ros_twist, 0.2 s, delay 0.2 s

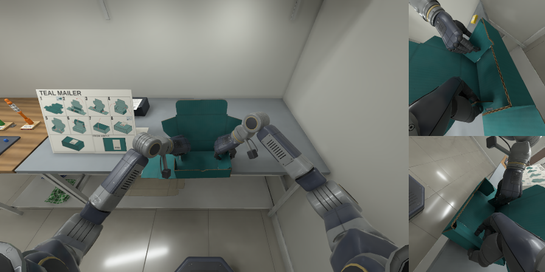R 525 -86 846, 14 -12 -98, 0 99 -13, 19, tips 15 21 124, 15 67 125, 6 43 71, -10 41 64, -21 39 57. L 551 109 844, 41 18 -90, -41 91 -1, 0, tips 15 -39 124, 17 -50 125, 6 -45 63, -10 -43 56, -22 -41 51. Base. Camera 114 0 1396, 71 0 -71, 1 -100 0

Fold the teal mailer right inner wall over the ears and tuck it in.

right_twist: {linear: {x: 0.001, y: -0.016, z: 0.002}, angular: {x: -0.03, y: -0.01, z: 0.00}}
right_gripper: {position: 0.000}
right_thumb: {thumb_x: 0.001, thumb_y: 0.017, thumb_z: -0.003}
right_index: {index_x: 0.002, index_y: -0.020, index_z: -0.006}
right_middle: {middle_x: 0.000, middle_y: 0.000, middle_z: -0.007}
right_ring: {ring_x: 0.000, ring_y: 0.000, ring_z: 0.000}
right_little: {little_x: -0.001, little_y: 0.005, little_z: -0.002}
left_twist: {linear: {x: 0.000, y: 0.000, z: 0.000}, angular: {x: 0.00, y: 0.00, z: 0.00}}
left_gripper: {position: 0.000}
left_thumb: {thumb_x: 0.000, thumb_y: 0.000, thumb_z: 0.000}
left_index: {index_x: 0.000, index_y: 0.000, index_z: 0.000}
left_middle: {middle_x: 0.000, middle_y: 0.000, middle_z: 0.000}
left_ring: {ring_x: 0.000, ring_y: 0.000, ring_z: 0.000}
left_little: {little_x: 0.000, little_y: 0.000, little_z: 0.000}
cmd_vel: {linear: {x: 0.000, y: 0.000}, angular: {z: 0.00}}
